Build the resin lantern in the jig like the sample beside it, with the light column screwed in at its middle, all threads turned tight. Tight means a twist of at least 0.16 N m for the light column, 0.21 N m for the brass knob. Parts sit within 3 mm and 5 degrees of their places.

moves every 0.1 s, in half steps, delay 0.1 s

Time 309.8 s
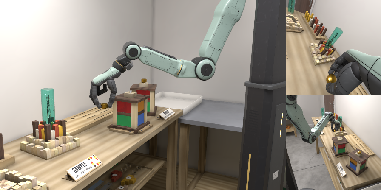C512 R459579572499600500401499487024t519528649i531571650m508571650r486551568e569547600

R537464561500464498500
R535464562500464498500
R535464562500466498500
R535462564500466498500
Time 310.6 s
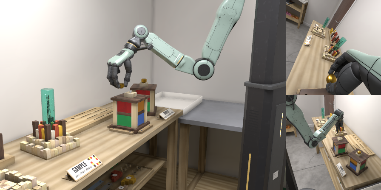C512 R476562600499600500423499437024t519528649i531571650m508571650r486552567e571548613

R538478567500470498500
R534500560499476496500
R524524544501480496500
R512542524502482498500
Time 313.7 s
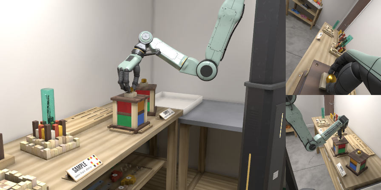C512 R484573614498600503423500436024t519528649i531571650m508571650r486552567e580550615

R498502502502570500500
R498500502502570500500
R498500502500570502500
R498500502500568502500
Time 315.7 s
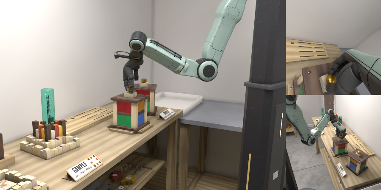C512 R484573616503600501476499597024t519528649i531571650m508571650r486552567e572548602

R500500500500496500500t500499500i500501500m500501500
R498502500498494500500
R498502500498480502500t500499500i500501500m500501500
R500500500498462502500i500501500m500501500
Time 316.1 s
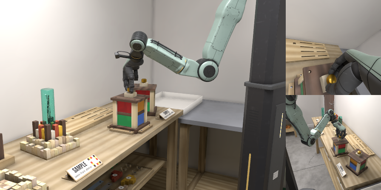C512 R484573616503600501468500595028t519525649i531572650m508573650r486552567e574549603

R502498500498442502500t500497500i500504500m500504500
R500498500497426505500t500495500i500510500m500511500r500498504
R500500500497422505500t501493500i500515500m500514500r500497508
R500500500498426502500t501497500r500497508
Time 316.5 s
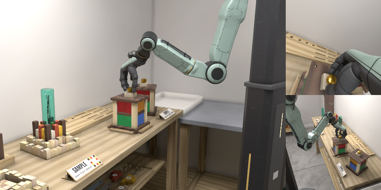C512 R484573616501600500425500566042t519521649i531581650m508583650r486550571e586552607

R498500498500428500500t501500500r500498507
R497500497500428500500t500502500r500499505
R499500496498430500500t500503500
R500500498498432500500t500503500
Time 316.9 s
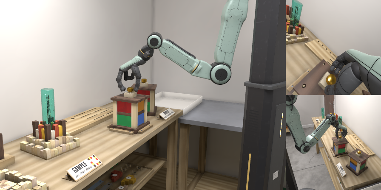C512 R483573615501600501401501517047t519521649i531588650m508588650r486548579e591553609

R500500498498432502500t500503500
R500500498498430500500
R502500498498430498500
R502500498498426498500
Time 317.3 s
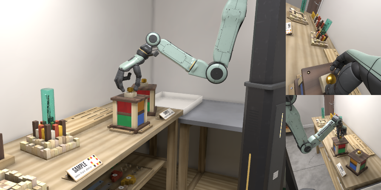C512 R483573614500600501407500464045t520524649i531588650m508588650r486548579e586552613

R502500498500422500500
R502500498500420500500
R503500497500418498500
R502500500499426496500
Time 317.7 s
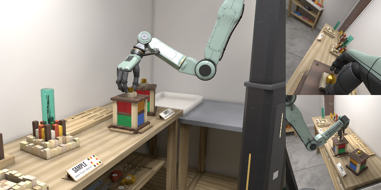C512 R484573614499600501445500416045t520524649i531588650m508588650r486548579e573548618

R502500500499442496500
R502498500500464498500
hold
hold
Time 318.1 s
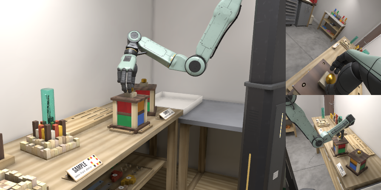C512 R484573614500600501472501404045t520524649i531588650m508588650r486548579e565545621

hold
R500500500500500500500
hold
hold
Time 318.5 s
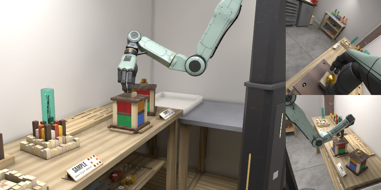C512 R484573614500600501472501404045t520524649i531588650m508588650r486548579e565545621

Rt500505500i500495500m500496500
Rt500506500i500494500m500495500
Rt500506500i500494500m500495500
Rt500500499i500494500m500495500
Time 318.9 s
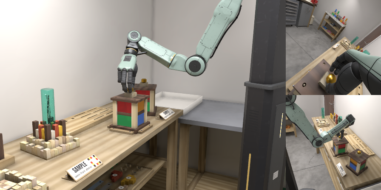C512 R484573614500600501472501404036t519528649i531583650m508583650r486548579e565545621

Ri500494500m500495500
Ri500494500m500495500
Ri500494500m500495500
R500500500i500494500m500495500
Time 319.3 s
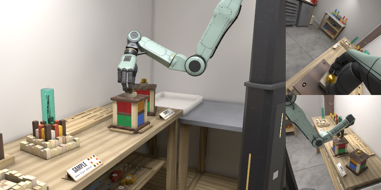C512 R484573614500600501472501404031t519526648i531575650m508577650r486548579e565545621

Ri500493500m500495500
Ri500493500m500495500
Ri500499499m500494500
Rm500494500
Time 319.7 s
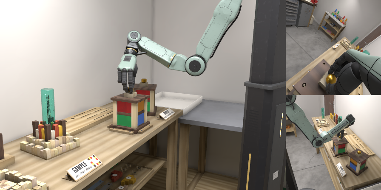C512 R484573613500600501472501404026t519526648i532571651m508572650r486548579e565545621

Rt500505500i499494498m500499499
Rt501509499i499491499m500498498r500501498
Rr500500496
hold
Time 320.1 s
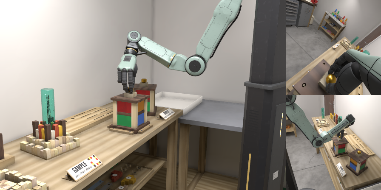C512 R484573614500600501472501404024t520527649i532570651m509571650r486549577e565545621

R500500502500510500500m499497498r500500497
R498500502500526500500r500500497
R498500502500548500500i498493497r500500497
R498500502500570500500t501509499m500497499r500501497
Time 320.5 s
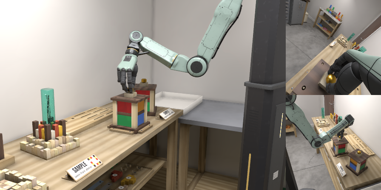C512 R484573614501600501453501412024t519527649i532570651m508571649r486548573e570547619

R498500502500580500500t501510498i498492497r500501497
R498500502500578502500t502511498m500496499r500501497
R498500502500578502500r500501497
R499500504500576502500
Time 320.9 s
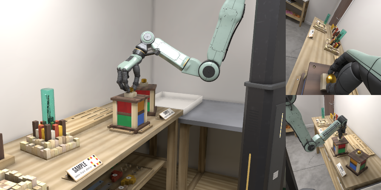C512 R483573614501600500410501455023t519528649i532570651m508571650r486550569e583551614

R499500504500570502500
R500500502502570500500i497491497r500502499
R500500502502570500500
R500500502500568500500
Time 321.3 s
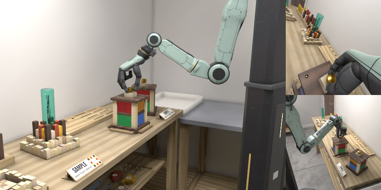C512 R483573615501600500400501509023t519528649i531570651m508571650r486552568e590553610

R501500504500566500500
R501500504500568500500
R500500502502572500500
R502500502502572500500
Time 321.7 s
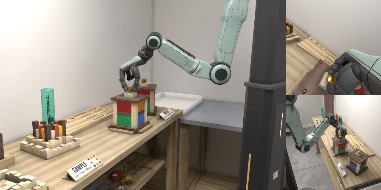C512 R484573616501600499419501559023t519528649i531570651m508571650r486552568e588552607

R502500502500576500500
R502500502500580500500
R502500502502570498500
R500500502502552498500
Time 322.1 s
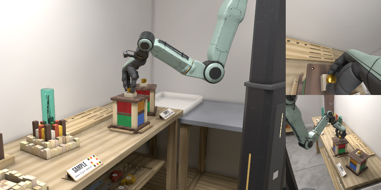C512 R484573616500600499464501593023t519528649i531570651m508571650r486552568e577550603

R500500500500528498500
R500500500500510498500
hold
Rt503508499i499493498m500498499
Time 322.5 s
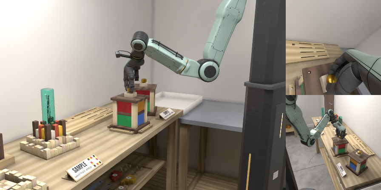C512 R484573616501600499476501597023t518528649i531570651m508571650r486552568e573548602

R500500500t503507499i499494498
R500500500500498500500t501503500i499498500m500499500
Rt499500500i499500500m500499500
R500500500500498500500i500501500m500501500
R500500500500496500500t500499500
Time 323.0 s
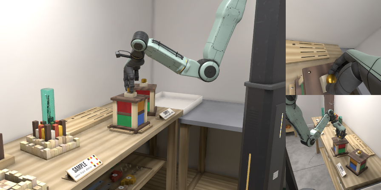C512 R484573616501600499475501597026t518526649i531571651m508571650r486552568e574549603

R500500500500484500500i500501500m500501500
R498502500500466502500t500498500i499502500m500502500
R498500498500444502500t500495499i500507499m500508499r500499502
R500500498500428500500t501492500i500512499m500514500r500497507
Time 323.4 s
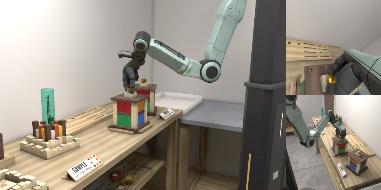C512 R484573616501600500457501590029t518525649i531573651m508574650r486552568e580550604

R500500498500422500500i500514499m500513500r500497508
R498500498498424502500t501498500r500498508
R498500498498428502500t501501500r500499505
R498500498498430502500t500503500r500500503
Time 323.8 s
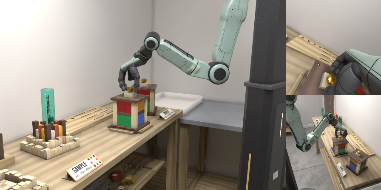C512 R483573615501600500414501551050t519519649i531587650m508588650r486549577e590552608

R500500498498430502500t500503500r500500502
R500498498498430500500t500503500
R500500498500430500500t500503500
R499500496500430500500t500503500
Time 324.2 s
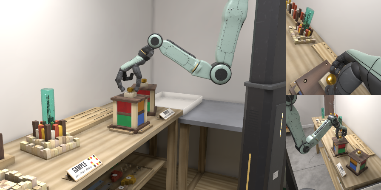C512 R483573615500600500400500499047t519522649i531588650m508588650r486548579e590552611

R501500496498432500500
R502500498498428500500
R502500500498422500500
R502500500498420498500
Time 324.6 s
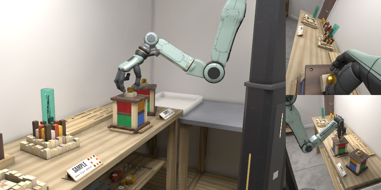C512 R483573614499600500416500446044t519524649i531588650m508588650r486548580e581551615

R502500498500418498500
R502498498500424498500
R502498500500440498500
R502498500500460498500
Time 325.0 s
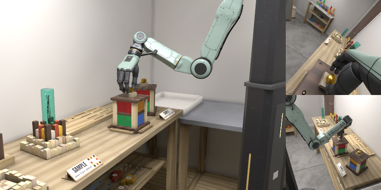C512 R484573614499600500460500408044t519524649i531588650m508588650r486548580e567546620

R502500500500482498500
hold
hold
R500498500500500500500
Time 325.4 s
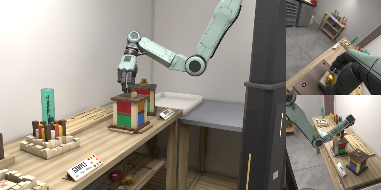C512 R484573614500600500472500404044t519524649i531588650m508588650r486548580e565545621

Rt500502500i500497500m500497500
Rt500504500i500495500m500495500
Rt500504500i500495500m500495500
Rt500504500i500495500m500495500
Rt500499500i500495500m500495500
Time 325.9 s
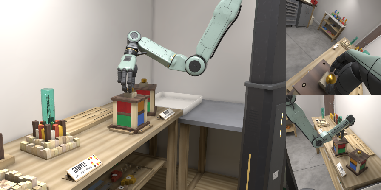C512 R484573614500600500472500404037t520527649i531583650m508583650r486548580e565545621

Ri500495500m500495500
Ri500495500m500495500
Ri500495500m500495500
Ri500494500m500495500
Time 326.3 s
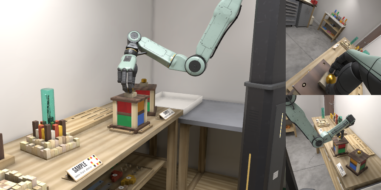C512 R484573614500600500472500404032t519525649i531577650m508577650r486548580e565545621

Ri500494500m500495500
Ri500494500m500495500
Ri500499500m500495500
Rt500503500i499498499m500499499
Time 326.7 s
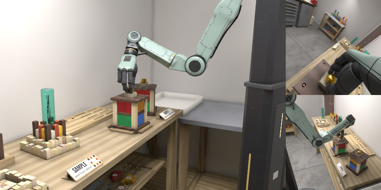C512 R484573613500600500472500404027t519525649i531571651m508571650r486548580e565545621

Rt500508499i499496499m500499499r500500499
Rt501510498i499495498m500498498r500500496
hold
R500500500500506500500t501509499i499493498m500495498r500500496
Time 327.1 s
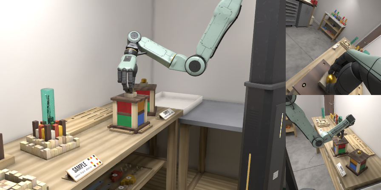C512 R484573614500600500472500404025t519527648i531571650m508571650r486549576e565545621

R500500500500524500500r500500497
R498500502500544500500r500500497
R498500502500564500500m500496499r500501497
R498502502500578500500t502510498r500501497
